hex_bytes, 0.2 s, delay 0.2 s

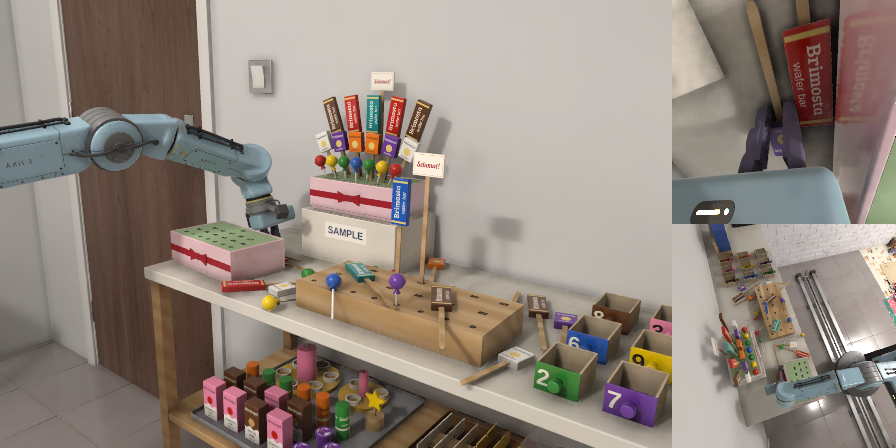R -141 376 1241, 25 96 -13, -66 7 -74, 14. Base. Camera 391, 0 25 97, 100 -1 0

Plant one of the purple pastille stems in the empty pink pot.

800800800800800800FFF800800800
